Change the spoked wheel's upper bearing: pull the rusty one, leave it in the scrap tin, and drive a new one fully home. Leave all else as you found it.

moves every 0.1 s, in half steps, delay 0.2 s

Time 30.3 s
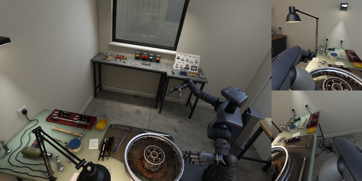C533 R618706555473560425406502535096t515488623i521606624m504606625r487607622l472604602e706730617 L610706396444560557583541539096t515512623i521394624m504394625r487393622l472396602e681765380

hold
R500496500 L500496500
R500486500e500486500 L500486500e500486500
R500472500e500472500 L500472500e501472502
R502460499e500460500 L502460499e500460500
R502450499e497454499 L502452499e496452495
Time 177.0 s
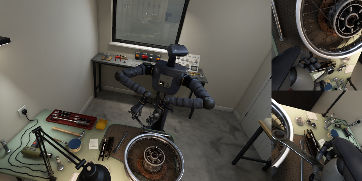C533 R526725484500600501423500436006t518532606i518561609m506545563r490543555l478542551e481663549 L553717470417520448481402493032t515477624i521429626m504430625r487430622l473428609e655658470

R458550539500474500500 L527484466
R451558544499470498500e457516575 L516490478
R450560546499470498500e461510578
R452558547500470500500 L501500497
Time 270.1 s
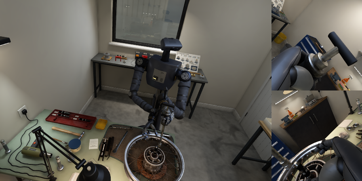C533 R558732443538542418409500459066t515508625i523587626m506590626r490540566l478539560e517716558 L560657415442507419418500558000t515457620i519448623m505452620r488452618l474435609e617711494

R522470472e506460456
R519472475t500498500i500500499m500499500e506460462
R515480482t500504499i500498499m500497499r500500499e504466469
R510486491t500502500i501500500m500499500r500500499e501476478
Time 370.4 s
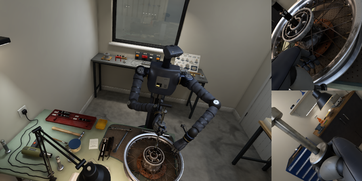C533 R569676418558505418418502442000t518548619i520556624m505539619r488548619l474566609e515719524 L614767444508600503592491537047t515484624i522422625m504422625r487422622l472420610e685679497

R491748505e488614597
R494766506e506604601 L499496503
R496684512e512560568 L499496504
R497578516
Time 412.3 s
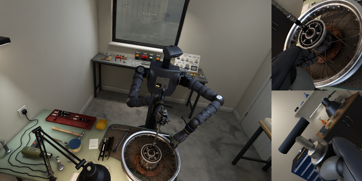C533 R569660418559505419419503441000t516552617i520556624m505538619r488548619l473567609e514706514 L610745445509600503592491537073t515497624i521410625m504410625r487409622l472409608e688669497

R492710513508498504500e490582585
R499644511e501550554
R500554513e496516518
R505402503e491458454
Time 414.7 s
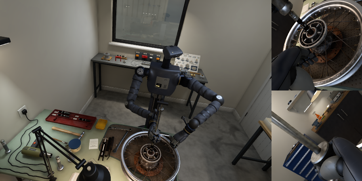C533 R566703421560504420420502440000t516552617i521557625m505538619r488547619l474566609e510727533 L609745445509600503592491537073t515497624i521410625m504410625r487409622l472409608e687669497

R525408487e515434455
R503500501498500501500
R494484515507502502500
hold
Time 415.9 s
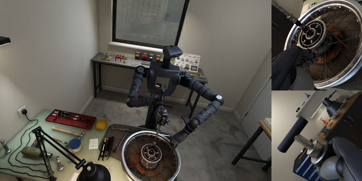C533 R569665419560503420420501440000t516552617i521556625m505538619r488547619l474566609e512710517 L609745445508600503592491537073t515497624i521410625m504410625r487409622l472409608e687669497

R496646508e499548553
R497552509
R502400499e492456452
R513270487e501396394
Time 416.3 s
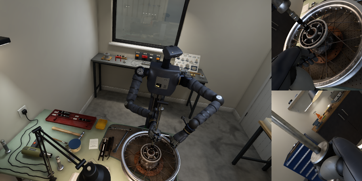C533 R566709422561505421421502439000t516552617i521557625m505538619r488547619l474566609e509729535 L609746445508600503592491537073t515497624i521410625m504410625r487409622l472409608e687669497

R525204481e519346365
R534218476e537322376
R523408486e515432455
R504498501500500500500
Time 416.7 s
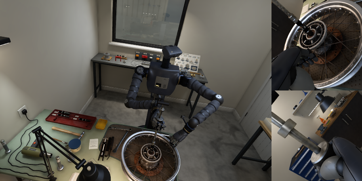C533 R567668420560504420420502440000t516553617i521557625m505538619r488547619l474566609e511711518 L608744446509600503592491537073t515497624i521410625m504410625r487409622l472409608e687669497

R497492516
hold
hold
hold
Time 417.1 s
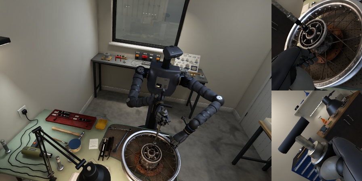C533 R569661417560505420420504440000t516552617i521556624m505538618r488548619l473567609e513706514 L609745445509600503592491537073t515497624i521410625m504410625r487409622l472409608e687669497

hold
hold
R492596515506498504500e478548535
R485694524504498507500e465600579
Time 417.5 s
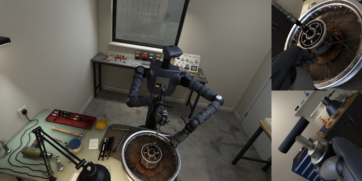C533 R569660417560505420420503440000t516552617i521556625m505538618r488548619l473567609e513706514 L609745445509600503592491537073t515497624i521410625m504410625r487409622l472409608e687669497

R482740516e475610597
R486708509e490582585
R493646504e497548556
R493556504e491512518 L501500502
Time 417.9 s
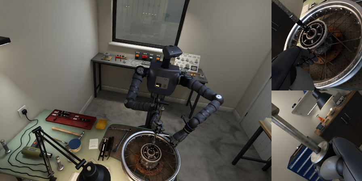C533 R566691422561505421421501439000t516553617i521557625m505538619r488547619l474565609e509723528 L609745446509600503592491537073t515497624i521410625m504410625r487409622l472409608e687669497

R499404496e489456453
R510272486e497396396
R520204479506500506500e515344367
R532216475e535322377
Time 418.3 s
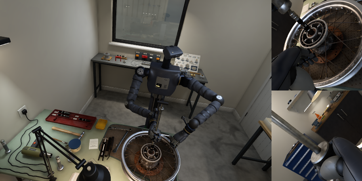C533 R567701421560505420420502440000t516552617i521556625m505538619r488547619l474566609e509727532 L609745445508600503592491537073t515497624i521410625m504410625r487409622l472409608e687670497

R523408486e515432455 L507502496
R504494501500500500500 L504500501
R497488516
hold
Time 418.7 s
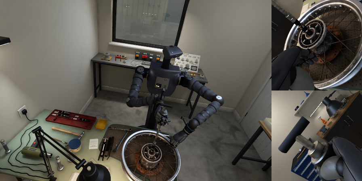C533 R569660416560506420420503440000t516552617i520556625m505538618r488548619l473566609e513705513 L609746445509600503592491537073t515497624i521410625m504410625r487409622l472409608e687670497

hold
hold
hold
hold
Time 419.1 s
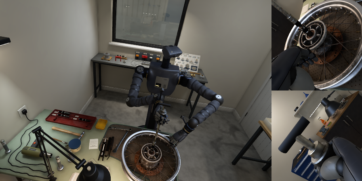C533 R568661418559504420419504441000t516553617i521556625m505538618r488548619l473567609e513706514 L608745446509600503592491537073t515497624i521410625m504410625r487409622l472409608e687669497

R495592516504498507500e478548535
R487694525503496508500e464602582
R485742518e472610600
R486710509506498504500e488582586
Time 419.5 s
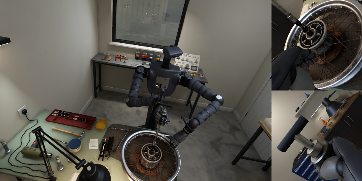C533 R569666419560505420420501440000t516553617i521556625m505538619r488547619l474566609e511710517 L609745446508600503592491537073t515497624i521410625m504410625r487409622l472409608e687669497

R492648503e495548554
R491558503 L500500500
R497402497e487454454
R508272485e494396394
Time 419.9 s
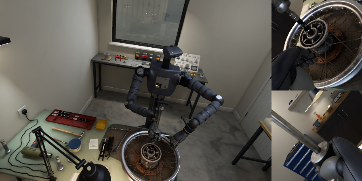C533 R567709422561505421421501439000t516553617i521556625m505538619r488547619l474565609e510729535 L609746445508600503592491537073t515497624i521410625m504410625r487409622l472409608e687670497

R520206477e514346365
R532218475e535324377
R523406488e513432458
R503496503500500500500
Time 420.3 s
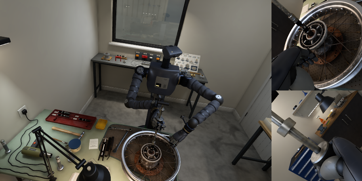C533 R567669420560505420420502440000t516553617i521557625m505538619r488547619l474565609e510711518 L608745446509600503592491537073t515497624i521410625m504410625r487409622l472409608e687670497

hold
hold
hold
hold
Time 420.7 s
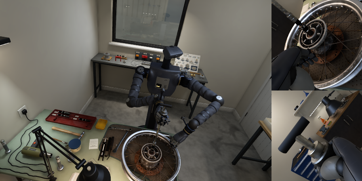C533 R569661418560506420420504440000t516553617i521556624m505537618r488548619l473567609e513706514 L608745445509600503592491537073t515497624i521410625m504410625r487409622l472409608e687670497

hold
hold
R496594514504498507500e480548534
R488696521503498509500e468600580
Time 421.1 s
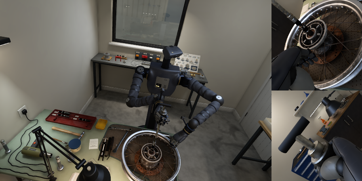C533 R569661417560505420420504440000t516553617i521556625m505537618r488548619l473567609e513706514 L609746445509600503592491537073t515497624i521410625m504410625r487409622l472409608e687670497

R484742516e473610597 L498500501
R484710508e488582584
R491648503e495548556
R491558503
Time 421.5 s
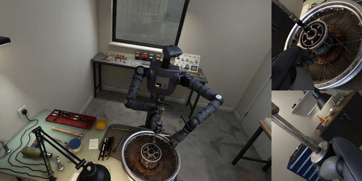C533 R567692422560505420420501440000t516553617i521556625m505538619r488547619l474565609e509723528 L608745446509600503592491537073t515497624i521410625m504410625r487409622l472409608e687670497

R498404494e487454454 L497496503
R507272483e494394394 L495496504
R520206477e512344365
R531218473e533324377
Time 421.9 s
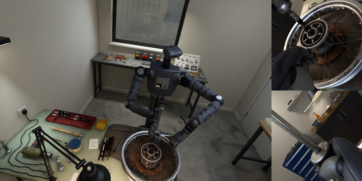C533 R567701422560505420420501440000t516553617i521556625m505538619r488547619l474565609e509727532 L609745445508600503592491537073t515497624i521410625m504410625r487409622l472409608e687670497

R523408486e513432456
R503496503500500500500
hold
hold
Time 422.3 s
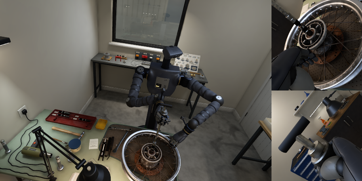C533 R569660416559506420420503441000t516553617i520557625m505537618r488547619l474566609e513705513 L608746444509600504592491537073t515497624i521410625m504410625r487409622l472409608e687670497

hold
hold
L504502501
hold
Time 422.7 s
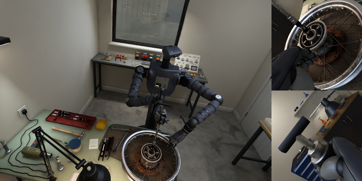C533 R568661418559505420419503441000t516553617i521556625m505537618r488548619l473566609e513706514 L608745446509600503592491537073t515497624i521410625m504410625r487409622l472409608e687670497

R501528508506498504500
R494626515504498507500e474566549
R489716516507498508500e465602585
R485736511e477602596 L499502496
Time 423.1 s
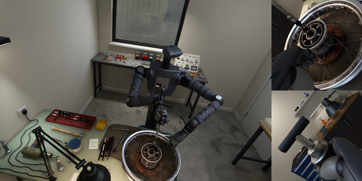C533 R568662419560505420420502440000t516553617i521556625m505538618r488548619l473566609e512707515 L608745445509600503592491537073t515497624i521410625m504410625r487409622l472409608e687670497

R485696507506498504500e492572578
R489626504e496538546
R491514499e489494497
R501360489e488436432
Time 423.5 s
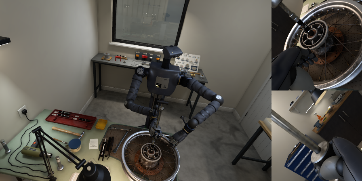C533 R567705422561505421421501439000t516553617i521556625m505538619r488547619l474565609e509728534 L608745445508600503592491537073t515497624i521410625m504410625r487409622l472409608e687670497

R510246480508500506500e499378382
R525204473e520332363
R532260477e531344395
R516482492e502480487
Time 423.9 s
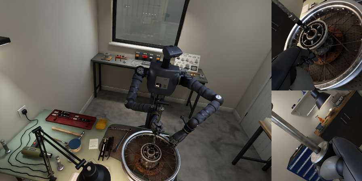C533 R566680421559505420420501441000t516553617i521556625m505538619r488547619l475565609e510718523 L607745446509600503592491537073t515497624i521410625m504410625r487409622l472409608e687670497

R504490507500500500500
L497488518
hold
hold
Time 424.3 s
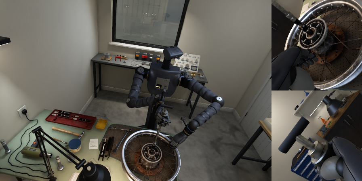C533 R570660415560506420420504441000t516553617i520556624m505537618r488548619l473566609e514705513 L608746443508600504592491537073t515497624i521410625m504410625r487409622l472409608e687670497

hold
R506502498
R501526508e489508506
R494570513508500506500e482532523
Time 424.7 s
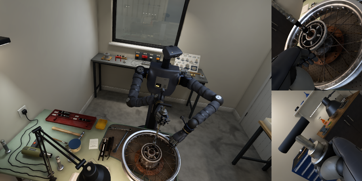C533 R569660417560505420420503441000t516553617i521556624m505537618r488548619l473567609e513706514 L608746445509600503592491537073t515497624i521410625m504410625r487409622l472409608e687670497

R492614507e482554540
R491650499508498504500e480568555
R492666501e481570563
R491656505506500506500e487560561
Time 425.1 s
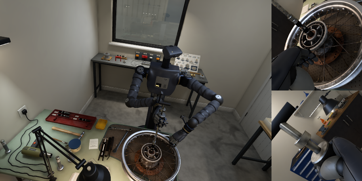C533 R568672421560505420420502440000t516553617i521556625m505537618r488547619l474566609e511713519 L608745446509600502592491537073t515497624i521410625m504410625r487409622l472409608e687670497

R490628509e492544551
R487594506506500506500e492528534 L499498503
R485564501e490514520
R487538498e488502508
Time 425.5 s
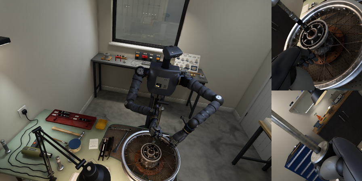C533 R567702422560505420420501440000t516553617i521556625m505538618r488547619l474565609e509727532 L608745446508600503592491537073t515497624i521410625m504410625r487409622l472409608e687670497

Re485496501 L496498499
R485510499m500498499r500500501l496498500
hold
hold
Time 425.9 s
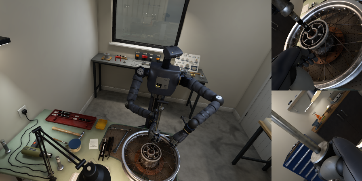C533 R567710423560505420420501440000t516553617i521556625m505538618r488547619l475565609e510730535 L608746445508600503592491537073t515497624i521410625m504410625r487409622l472409608e686670497

Lt516490501i501491499m500496501r500499500
Ri499476488r500498499l495497500 Lt543469495i502476494m500483501r500490499l499497499
Lt555443479i504461483m500460494r498475495l496492497
Lt539426461i505460476m500452485r496456483l492480489
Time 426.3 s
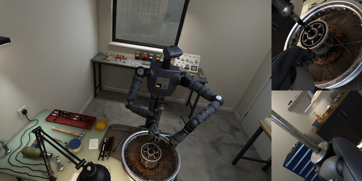C533 R567710423560505420420501440000t516553617i521556625m505537618r488547619l475565609e510730535 L608746445508600503592491537072t524493625i521405625m504407626r487408622l472409608e686670497

Lt499425453i504475483m501462482r496462482l490476483
R485510501l496497500 Lt483450466i502488490m501480487l492477480
Rt505526481i500477489 Lt485477483i501495495m500490491r499490491l496491491
Rt505526480m500499499l496497500 Lt495497499i500517511m500503502r499496496l498496496
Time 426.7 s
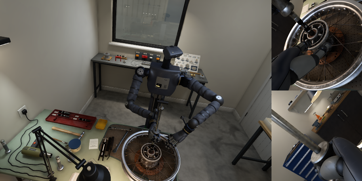C533 R567710423560505420420500440000t516553617i520557625m505537618r488546619l473564609e510730535 L608746445508600503592491537036t569410584i526362603m504356611r483364606l464386595e686670497

R487508498t505525480 L499498503t501511512i497568515m500550519r501524515l500509507
Ri501477489m499500499r500500501l496497500 Lt495523521i494595483m501598499r505579513l506545517
R487510500t505524480i501478489m499501500l496497500 Lt481531523i495575450m501596458r507602475l515578495
R487510500 Lt478524515m500558442r506574445l516571461
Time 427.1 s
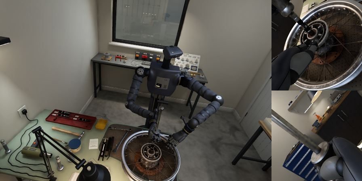C533 R567710422560505420420500440000t516552616i519557625m505537618r488545619l474563609e510730535 L608746445508600503592491537000t558404582i525404619m505380623r483372611l461385593e686670497

R487510500509498503500t503524480i501480490m500502500r500499500l494497500 Lt482516508r503528445l517536451
Rt503523481i500481491r500498499l498495499 Lt493505500i500499493l507506471
Rt504523481m500504501l499494499 Lt498504502i500500498m500500493l500500491
Rt505525482i503481491e491484503 Lt499502501l500500498e497492499
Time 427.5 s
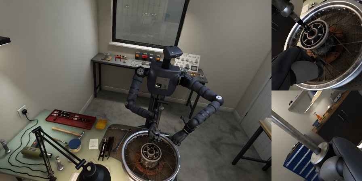C533 R567710422560505420420500440000t517551616i519556624m504537617r488545619l474562610e510730535 L608746445508600503592491537000t537431601i521458566m505460571r490463567l479463565e687670497

Ri504480491m500504503r500500501l499497499 L489500499500502500500l500500498
Rt506525484i504479490m498503504 L480504498499504503500t499501500l500500498
Rt506526484m499502504 L465508495498506507500
Rt506527483l499499500 L448506490497508509500
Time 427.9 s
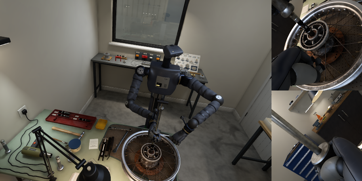C533 R566710422561505421421500439000t516551615i516556624m505536615r488543619l474559609e510729536 L607746445508600503593492536000t535434602i521458564m505460564r491463559l478463556e686669496

Ri503478489 L434508486497512511500
Rt506527483i502477489m500500501 L423512485496514512500
R487508500t505528482 L423514485496514512500
L432516487496512512500e453530484
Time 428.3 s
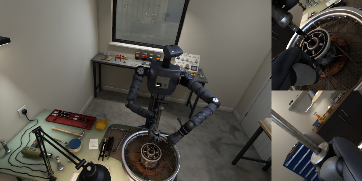C533 R567710423561505421421500439000t517551616i518556624m505537618r488544620l474560609e510729536 L597747443502600501595498530000t535435602i521458564m505460564r491463559l478463555e679674493

Rt505528483r500498499 L448522490497508509500e458526487
Ri499476488 L464528493498506507500
L478534499
L490536501498502501500
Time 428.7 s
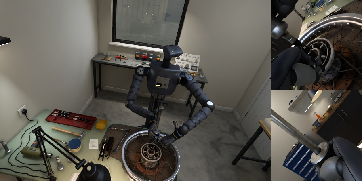C533 R567710423561505421421500439000t517551617i520556624m505537618r488544619l475561609e510729536 L581752439493600499597507521000t535435602i521458564m505460564r491463559l478463555e669681489

R487510500 L496536501
Rt505528482r500499500 L498534501
L498530501
L498526501
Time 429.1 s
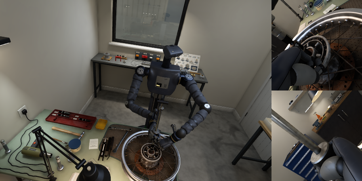C533 R567710423561505421421500439000t517551617i520556624m505537618r488544619l475560609e510729536 L579761439492600498598508520000t535435602i521458564m505460564r491463559l478463555e665687489

L501524502
L501526504t499503503
L499526504t499504505
L497526503t499504505
